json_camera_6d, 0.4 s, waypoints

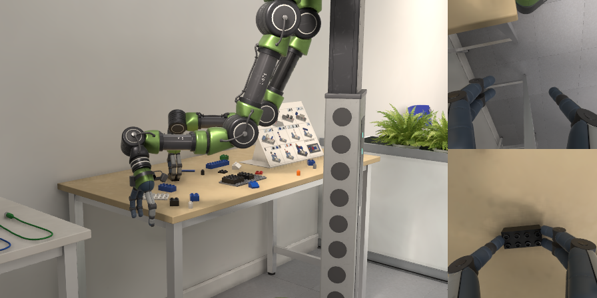R -207 101 2324, 0 98 18, 34 17 -93, 57, tips 0 -38 145, 12 37 146, -12 37 146. L -244 208 1739, 0 98 17, 53 15 -83, 88, tips 0 53 145, 12 -52 146, -12 -52 146. Base. Camera 1310, 0 -98 -17
{"right": {"position": [-0.207, 0.101, 2.324], "rotation": [0.941, -0.055, 0.333, 0.338, 0.168, -0.926], "gripper": 0.057, "thumb": [0.000, -0.038, 0.145], "index": [0.012, 0.037, 0.146], "middle": [-0.012, 0.037, 0.146]}, "left": {"position": [-0.244, 0.208, 1.739], "rotation": [0.846, -0.093, 0.525, 0.533, 0.147, -0.833], "gripper": 0.088, "thumb": [0.000, 0.053, 0.145], "index": [0.012, -0.052, 0.146], "middle": [-0.012, -0.052, 0.146]}, "base": [0.000, 0.000, 0.000]}

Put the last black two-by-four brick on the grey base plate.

{"right": {"position": [-0.159, 0.064, 2.323], "rotation": [0.908, -0.071, 0.414, 0.420, 0.162, -0.893], "gripper": 0.043, "thumb": [0.000, -0.007, 0.136], "index": [0.012, 0.011, 0.140], "middle": [-0.012, 0.011, 0.140]}, "left": {"position": [-0.244, 0.208, 1.740], "rotation": [0.846, -0.092, 0.525, 0.533, 0.146, -0.834], "gripper": 0.088, "thumb": [0.000, 0.053, 0.145], "index": [0.012, -0.052, 0.146], "middle": [-0.012, -0.052, 0.146]}, "base": [0.000, 0.000, 0.001]}
